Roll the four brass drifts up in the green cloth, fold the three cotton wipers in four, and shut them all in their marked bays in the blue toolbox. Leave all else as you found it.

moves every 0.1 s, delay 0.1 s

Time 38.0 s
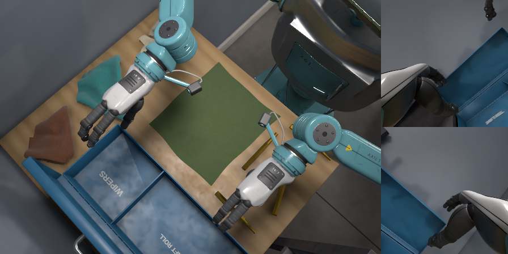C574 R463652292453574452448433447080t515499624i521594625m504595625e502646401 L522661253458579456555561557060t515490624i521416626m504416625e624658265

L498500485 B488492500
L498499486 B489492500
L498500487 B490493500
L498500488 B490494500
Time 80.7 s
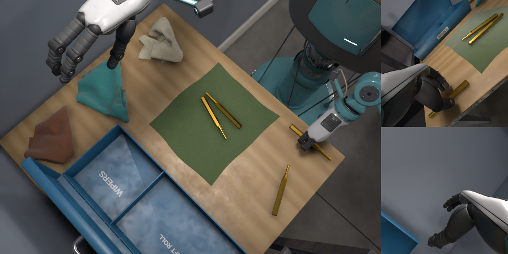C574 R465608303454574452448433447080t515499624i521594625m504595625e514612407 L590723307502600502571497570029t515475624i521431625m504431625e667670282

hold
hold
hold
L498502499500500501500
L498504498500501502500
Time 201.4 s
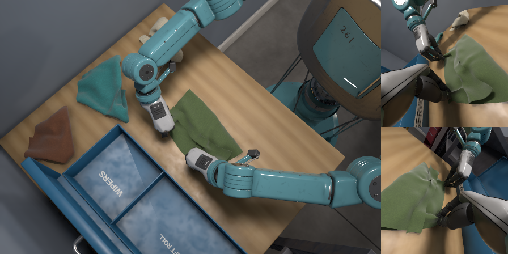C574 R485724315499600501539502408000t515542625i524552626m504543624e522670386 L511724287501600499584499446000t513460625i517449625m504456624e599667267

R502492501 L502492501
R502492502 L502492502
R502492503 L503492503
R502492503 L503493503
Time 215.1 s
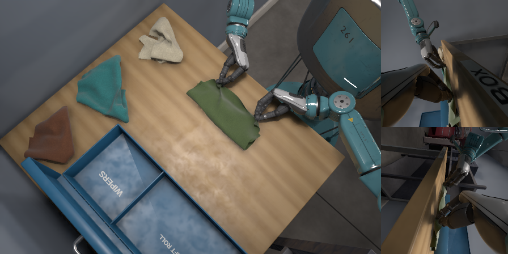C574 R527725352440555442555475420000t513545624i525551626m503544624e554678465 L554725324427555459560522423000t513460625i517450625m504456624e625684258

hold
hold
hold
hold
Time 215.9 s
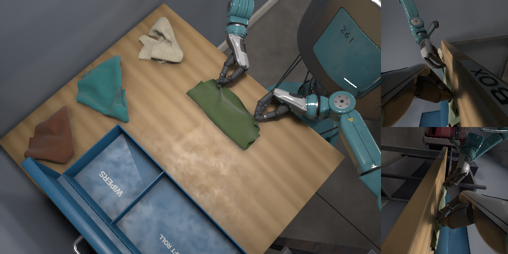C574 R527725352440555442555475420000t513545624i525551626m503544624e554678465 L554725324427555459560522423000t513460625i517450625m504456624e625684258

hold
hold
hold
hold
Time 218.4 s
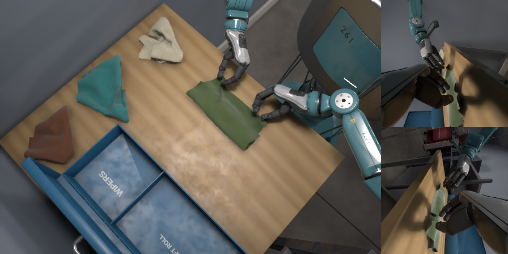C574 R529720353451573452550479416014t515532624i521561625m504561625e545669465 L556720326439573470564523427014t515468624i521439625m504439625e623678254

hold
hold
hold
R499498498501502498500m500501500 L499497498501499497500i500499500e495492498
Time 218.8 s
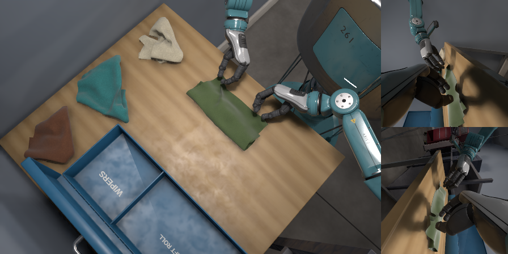C574 R529720353452573452550479416014t515532624i521561625m504561625e545669465 L556720326439573470564523427014t515468624i521439625m504439625e624678254

R497495496503504495500t500498500i500502500m500502500 L498494496502497494500t500501500m500499500
R495491494504507492500 L497490493503495491500
R495490492504510490500t500498500i500502500m501502500 L497488491504493488500t500502500i500498500m500498500
R495490491504511489500 L497486489505492487500
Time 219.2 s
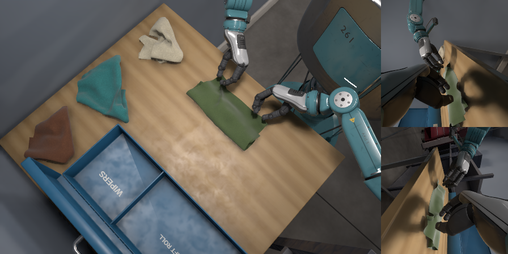C574 R527717352455579459542478412017t515531624i521563625m504563625e544673462 L555717323448580469570519431016t515469624i521438625m504438625e620672252

R494491491503511489500t500498500i500502500m500502500 L497487488505491488500t500502500i500498500m500498500
R494492490502511489500t500499500i500501500 L497489486506490489500
R494494490501512489500 L497490486507490490500t500502500i500498500m500498500
R494497490500512489500 L498490485507489491500
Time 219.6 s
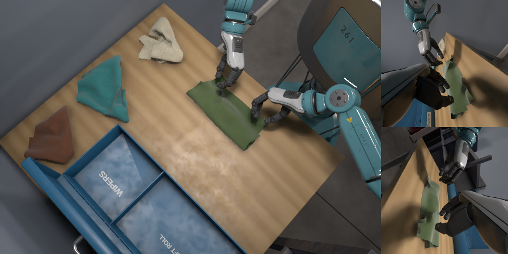C574 R525714348463588469523477406020t515529624i521564625m504565625e544681456 L555713318467590471581511442020t515471624i521436625m504436625e618666250

R494498490500512490500 L499491484507489492500t500502500i500498500m500498500
R495499489499512490500 L499492483507489492500e505489493
R496500489498513490500 L499493482508488493500t500502500i500498500m500498500e506489492
R496500489497513491500 L500493481508487494500e509492492
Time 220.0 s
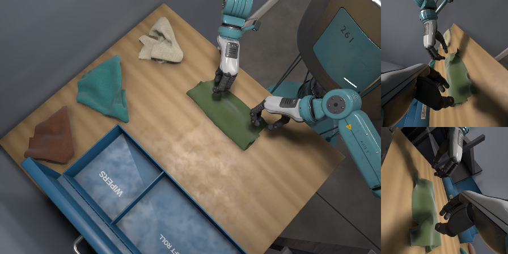C574 R523714344472592474502474403021t515529624i521564625m504565625e545689449 L555709312483596477590506457024t515472624i521434625m504434625e620662247

R496500488496513492500 L501493480508487494500t501502500i500498500m500498500
R497500488494513492500 L501494479508487495500
R498501487494513492500 L501495479508487496500t500502500i500498500m500498500
R498502487494513493500 L502496478507487497500
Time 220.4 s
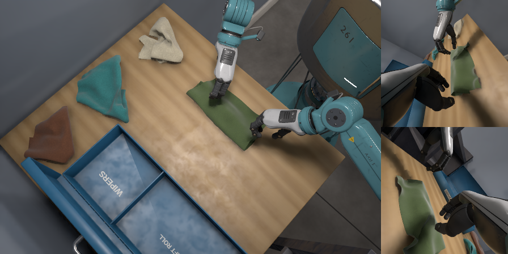C574 R522714339479594473480468407021t515529624i521564625m504565625e550697442 L556707303494599486597502476027t515474624i521432625m504432625e626660244

R499502487493513495500 L503496477507487497500t500502500
R500502488493511496500 L503497478507488498500t500501500m500499500
R500502490494510497500 L503497481505489499500t500501500i500499500
R500501492495508498500 L502498486504492500500
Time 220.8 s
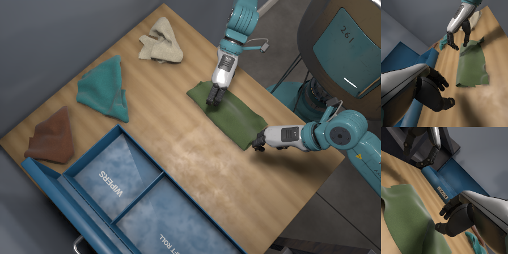C574 R522714333481593467461462416021t515529624i521564625m504565625e557704435 L557705294499600496600500494030t515476624i521431625m504431625e633659241

R500501494497506499500 L501500490503494500500
L501500495
hold
R500500500499500500500
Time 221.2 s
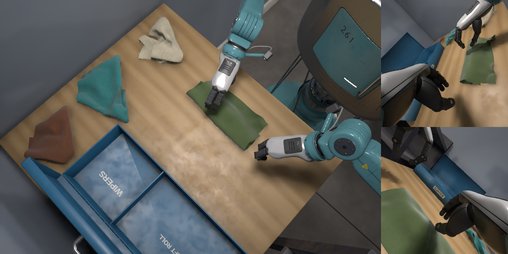C574 R522715331480592465455460420021t515529624i521564625m504565625e561706433 L558705291500600500600500502031t515476624i521430625m504430625e635659240

hold
R500500500500500500500 L500500500
Ri500501500
Rt515506500i501511502m500505502
Rt539523492i503539498m500529505
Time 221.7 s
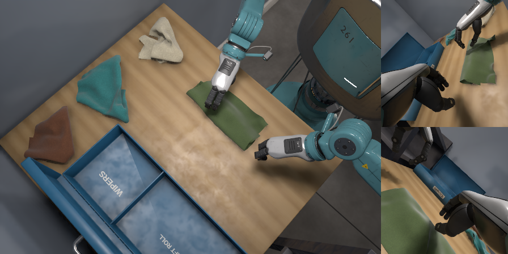C574 R522715331480591465455459421021t515529624i521565625m504565625e561706433 L558705291500600500600500502031t515476624i521430625m504430625e635659240

Rt550541477i504562485m500561497
Rt537555461i505564472m501574481
Rt505557455i503538478m501560472
Rt493538468i501517487
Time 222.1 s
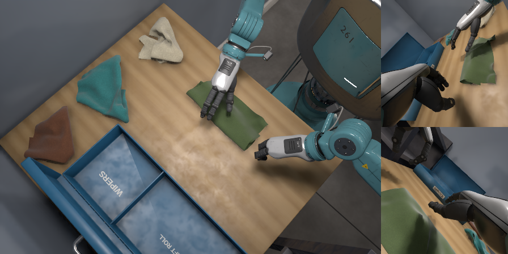C574 R522715331480591465455459421042t570574598i526631609m504632620e561706433 L558705291500600500600500502031t515476624i521430625m504430625e635659240

Rt492518484i501508492
Rt493507495m500504496
Rt495503499
R502502503t495502501m500501499
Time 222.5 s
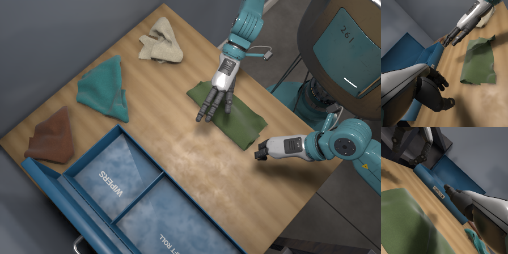C574 R522715331480591465455459421030t559603574i527643598m504653602e561706433 L558705291500600500600500502031t515476624i521430625m504430625e635659240

R504505506t497501501
R507508509499500501500
R509510512498500501500
R510512513
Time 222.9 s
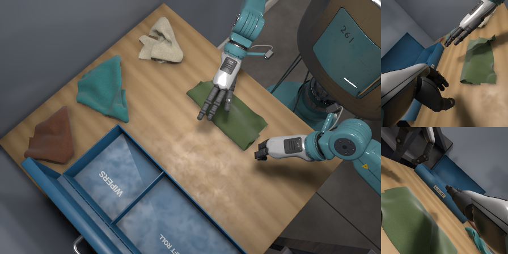C574 R524717334480591464455458421030t555604575i527643597m504654602e565706438 L558705291500600500600500502031t515476624i521430625m504430625e635659240

R510513512499500501500t501500500
R509513512499500501500
R509514512499500501500
R509514512t498501500
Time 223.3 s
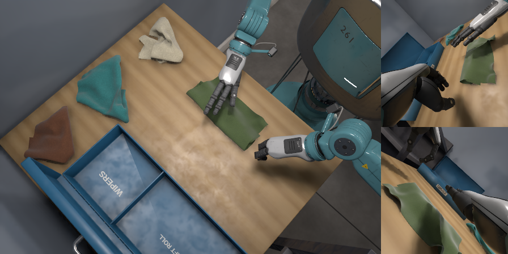C574 R528723339479590462456456422030t557603575i527643597m504654602e572704445 L558705291500600500600500502031t515476624i521430625m504430625e635659240

R509515511499500500500t496501500
R508515510
R508515510499500501500t499500500
R507514509t502499500
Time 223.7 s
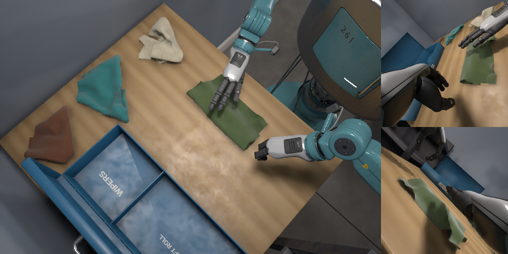C574 R532729344478589461456455422029t553605575i527643597m504654602e578702450 L558705291500600500600500502031t515476624i521430625m504430625e635659240

R506512507
R504510505
R503507503t501500500
hold
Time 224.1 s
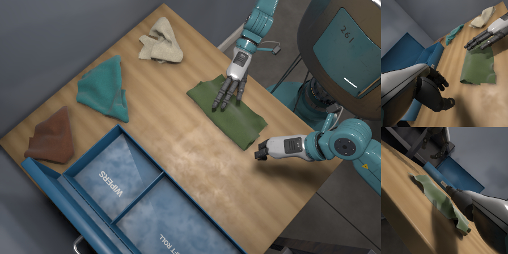C574 R534734347477589460456454423030t555604575i527643597m504654602e581701452 L558705291500600500600500502031t515476624i521430625m504430625e635659240

hold
R500500500
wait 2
R500502500
R500504500
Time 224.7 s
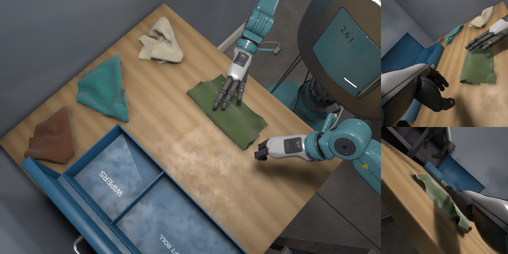C574 R534734347477589460456454423030t556604575i527643597m504654602e582702452 L558705291500600500600500502031t515476624i521430625m504430625e635659240

R500505500
R500505500
R500505500
R500505500
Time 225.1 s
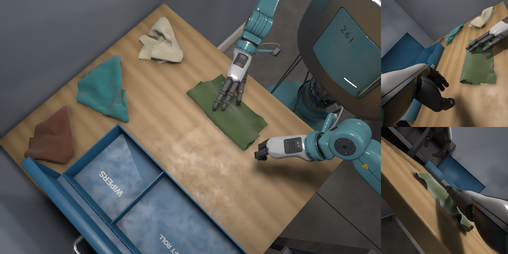C574 R534736347477589460456454423030t556604575i527643597m504654602e582702452 L558705291500600500600500502031t515476624i521430625m504430625e635659240

R500505500
R500504500
R500504500
R500504500
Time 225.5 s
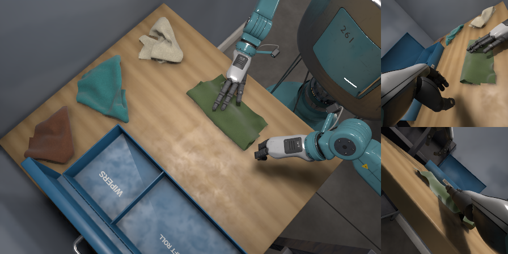C574 R534738347477589460456454423030t556604575i527643597m504654602e583702451 L558705291500600500600500502031t515476624i521430625m504430625e635659240

R500503500
hold
hold
hold
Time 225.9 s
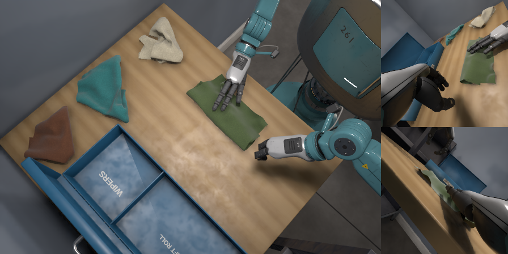C574 R534739347477589460456454423030t556604575i527643597m504654602e583702451 L558705291500600500600500502031t515476624i521430625m504430625e635659240

R500501500
R500502500
R498502498
R497501497
R495501495
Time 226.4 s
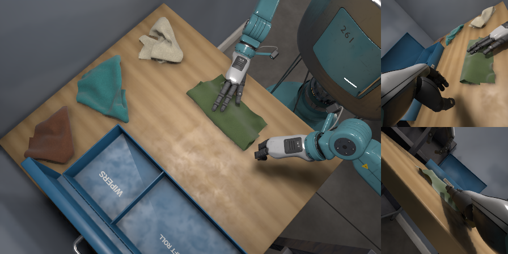C574 R533740346477589460456454423030t556604575i527643597m504654602e582702451 L558705291500600500600500502031t515476624i521430625m504430625e635659240

R494500494
R493500493
R492500493
R491500492
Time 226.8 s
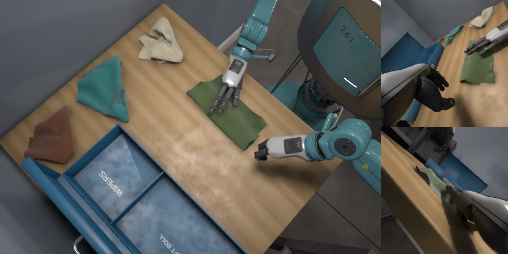C574 R530740343477589460456454423030t556604575i527643597m504654602e579704448 L558705291500600500600500502031t515476624i521430625m504430625e635659240

R491500492
R491500492
R492500492499500500500
R492500492
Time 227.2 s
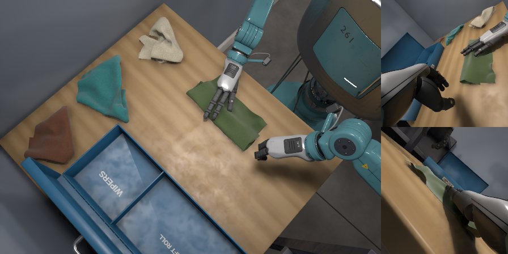C574 R527740340477589460456454423030t556604575i527643597m504654602e575705445 L558705291500600500600500502031t515476624i521430625m504430625e635659240

R491499492
R492499493
R493500494
hold
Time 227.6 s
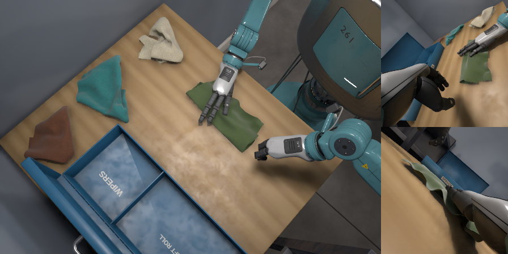C574 R523740337477589460456454423030t556604575i527643597m504654602e572706442 L558705291500600500600500502031t515476624i521430625m504430625e635659240

R499500499
hold
hold
hold
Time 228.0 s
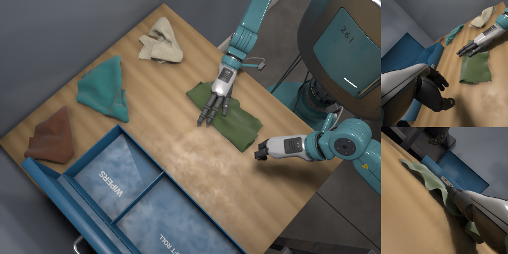C574 R523740336477589460456454423030t556604575i527643597m504654602e572706441 L558705291500600500600500502031t515476624i521430625m504430625e635659240

R500501500
R500502500
R500503500
hold
hold
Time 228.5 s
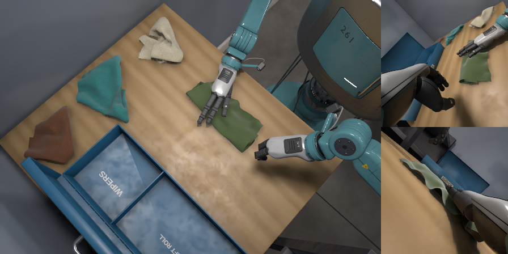C574 R523740336477589460456454423029t555604574i527643597m504654602e572706441 L558705291500600500600500502031t515476624i521430625m504430625e635659240

hold
R500502500
R499502499
R498502498
R496501497
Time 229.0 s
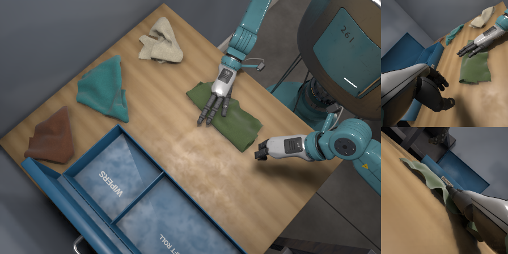C574 R523741336477589459456453423029t555604574i527643597m504654602e572706441 L558705291500600500600500502031t515476624i521430625m504430625e635659240

R495501495
R493502494
R493502493
R493502493
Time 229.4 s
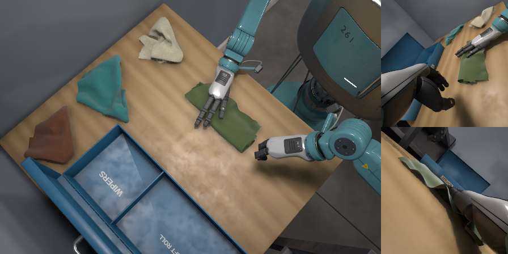C574 R520741334477589459456453423029t555604574i527643597m504654602e569707439 L558705291500600500600500502031t515476624i521430625m504430625e635659240

R493501493
R493502494t501499501
R493502493
R493502493
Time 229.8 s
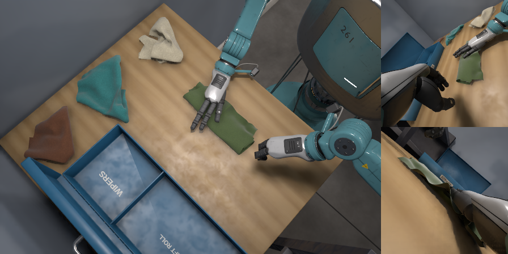C574 R517741331477588459456453423029t555604574i527643597m504654602e567707436 L558705291500600500600500502031t515476624i521430625m504430625e635659240

R493502493
R493502493
R493502493
R493502493t500499502
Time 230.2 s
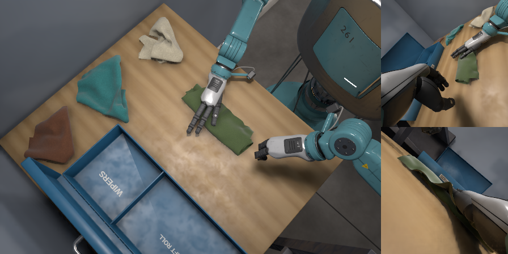C574 R514741328478589459456453423029t556604574i527643597m504654602e564707433 L558705291500600500600500502031t515476624i521430625m504430625e635659240

R493502493
R493502494
R493502494t501499501
R494502495
